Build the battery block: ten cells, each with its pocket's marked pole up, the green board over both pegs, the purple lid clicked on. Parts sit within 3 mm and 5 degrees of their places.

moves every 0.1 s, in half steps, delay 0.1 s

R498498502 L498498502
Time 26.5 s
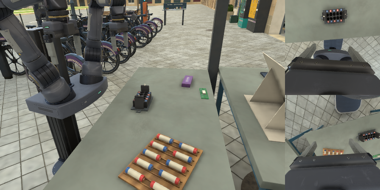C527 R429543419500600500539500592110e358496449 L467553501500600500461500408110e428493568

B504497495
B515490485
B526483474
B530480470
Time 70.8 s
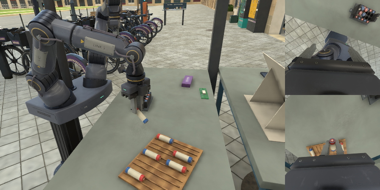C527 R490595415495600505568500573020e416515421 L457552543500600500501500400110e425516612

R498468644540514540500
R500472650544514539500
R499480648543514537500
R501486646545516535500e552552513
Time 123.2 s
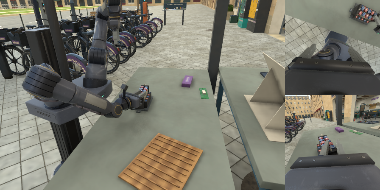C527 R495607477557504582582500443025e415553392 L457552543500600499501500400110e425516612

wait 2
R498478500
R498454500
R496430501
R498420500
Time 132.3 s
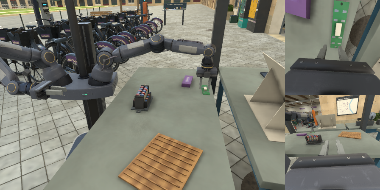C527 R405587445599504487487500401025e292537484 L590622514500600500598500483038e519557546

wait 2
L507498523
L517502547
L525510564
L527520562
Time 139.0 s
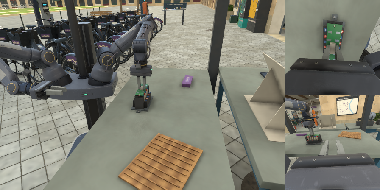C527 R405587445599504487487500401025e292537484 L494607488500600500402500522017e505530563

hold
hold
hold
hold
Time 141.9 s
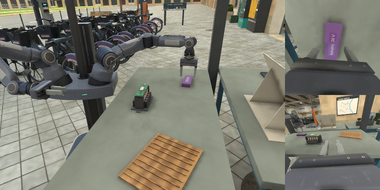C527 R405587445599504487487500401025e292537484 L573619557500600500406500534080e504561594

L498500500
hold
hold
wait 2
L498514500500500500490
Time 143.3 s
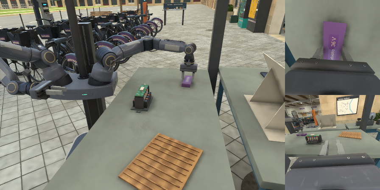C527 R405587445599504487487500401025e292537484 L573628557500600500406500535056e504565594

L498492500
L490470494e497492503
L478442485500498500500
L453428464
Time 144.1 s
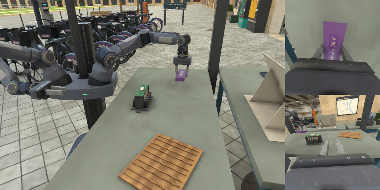C527 R405587445599504487487500401025e292537484 L557610543501600501405501532056e500555596

L401460418498494502500e496472491
L399464417498496502500e500470484
L399468419498496500500e504466474
L398468415500496500500e508464465
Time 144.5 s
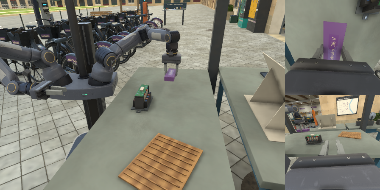C527 R405587445599504487487500401025e292537484 L539603528500600500404500529056e499547595

L401472418500496502500e512466456
L399476417498494502500e515466449
L396478415498494500500e517464441
L396484415498496500500
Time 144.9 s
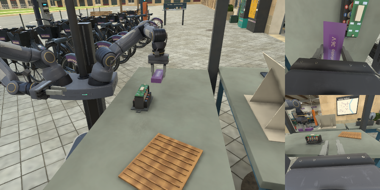C527 R405587445599504487487500401025e292537484 L516597508500600501403500525056e501539586

L399492417498496500500
L416504431
L435516447e512486438
L462530470
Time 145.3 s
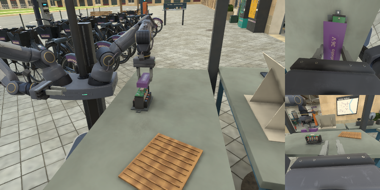C527 R405587445599504487487500401025e292537484 L497597491501600500403501523056e503531570

L488534491
L498522500
hold
hold
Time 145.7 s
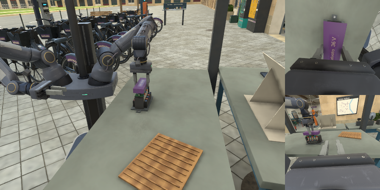C527 R405587445599504487487500401025e292537484 L493603489500600500403500522056e506531565

hold
hold
L500500502
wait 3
L500498502
hold
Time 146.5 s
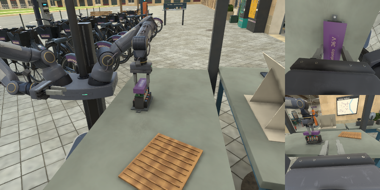C527 R405587445599504487487500401025e292537484 L494603489500600500403500523056e506532565

hold
hold
L498500500502500500500
L498504500
L498506498504500499500
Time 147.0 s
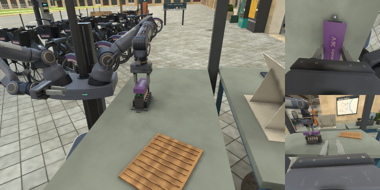C527 R405587445599504487487500401025e292537484 L494603488500600500403500523056e506532565

L498506500504498499500
L500506498504498499500
L500508500
L500508500502500500500
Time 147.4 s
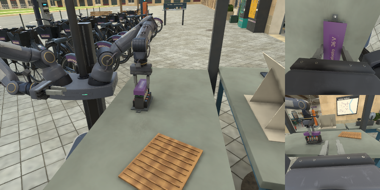C527 R405587445599504487487500401025e292537484 L494605488501600503402500522056e506531562

L498508500
L498506502
L499504506
L500502508
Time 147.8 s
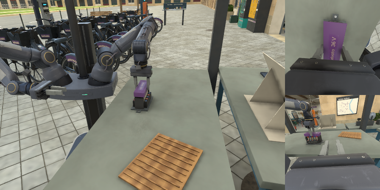C527 R405587445599504487487500401025e292537484 L494607487501600504402500522056e507532561

L499504506498500500500
L499506504496500501500
L499506504496500499500
L498506502
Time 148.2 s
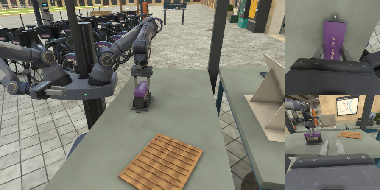C527 R405587445599504487487500401025e292537484 L494608488500600501402499521056e507533563

hold
L498504502502502500500
hold
hold
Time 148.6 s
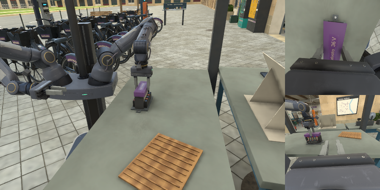C527 R405587445599504487487500401025e292537484 L494608488499600499402500522056e507533564

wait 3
L498500502
L498496502
L498490502
L498486502
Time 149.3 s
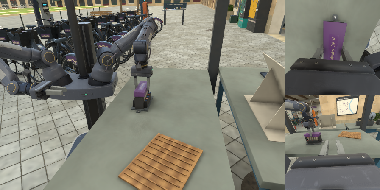C527 R405587445599504487487500401025e292537484 L494608488500600500402500522056e507533564

L498486502
L498492500506500499500
L498498498512500497500
L496504499
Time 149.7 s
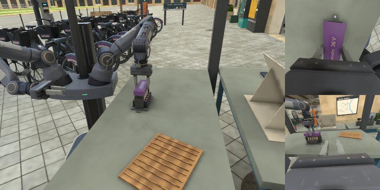C527 R405587445599504487487500401025e292537484 L494606488501600503403500522056e506531563

L498506500e506508490
L499506506
L500502508
L499502506498500500500
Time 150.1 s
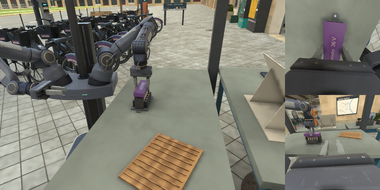C527 R405587445599504487487500401025e292537484 L494607488501600505403500522056e507532560

L499502504496500501500
L498504502494500501500
L498504502
L498502502498500500500
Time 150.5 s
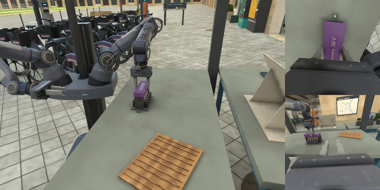C527 R405587445599504487487500401025e292537484 L494608488500600502403500522056e507533562

hold
hold
L498502502
L498506502
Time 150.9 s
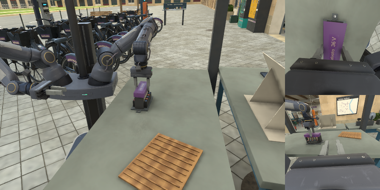C527 R405587445599504487487500401025e292537484 L494609488500600501403500522056e507533563

L500510502
L500512502
L500516502
L500518502
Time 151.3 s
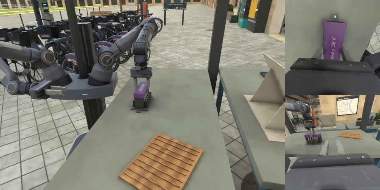C527 R404587445599504487487500401025e292537484 L494609488500600501403500522056e507533563

L500518502
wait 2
L500510502
L500502502
L500498502
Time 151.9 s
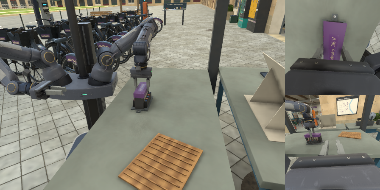C527 R404587446599504487487500401025e292537484 L494609488500600501403500522056e507533563

L500496502
L500494502
hold
hold
L500496502
L500498502502500500512
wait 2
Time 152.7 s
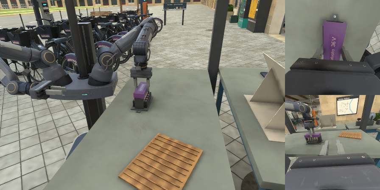C527 R405587445599504487487500401025e292537484 L494609488500600501403500522056e507533563

hold
hold
hold
L498494502
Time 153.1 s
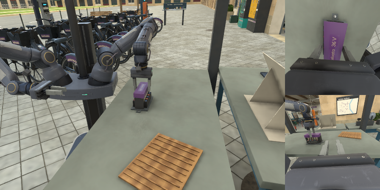C527 R405587445599504487487500401025e292537484 L494609488500600502403500522068e507533563

L498476502
L499456504e490488510
L502442518e483486526
L506436536e479488544
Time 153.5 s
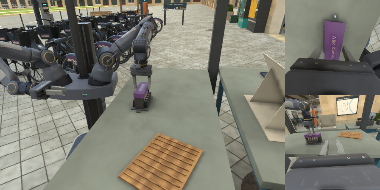C527 R405587445599504487487500401025e292537484 L494605488500600502403500522068e506531564

L511438557e476496565
L516442570e474506576
L515456566e478512567
L509470549e485512549
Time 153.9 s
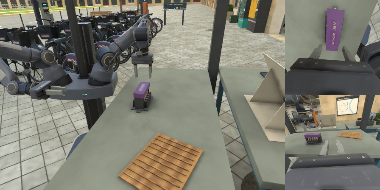C527 R405587445599504488488500401025e292537484 L496592499500600501403500522068e501531576

L504486528
hold
hold
hold
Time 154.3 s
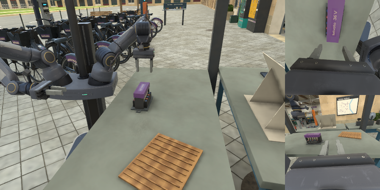C527 R405587445599504487487500401025e292537484 L498588505500600501403500522068e498532583

hold
hold
hold
hold
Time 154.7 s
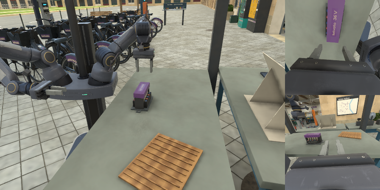C527 R405587445599504487487500401025e292537484 L498588505500600502403500522068e498532583

hold
hold
hold
hold
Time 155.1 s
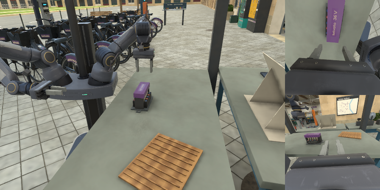C527 R405587445599504487487500401025e292537484 L498588505500600502403500522068e498532583

done
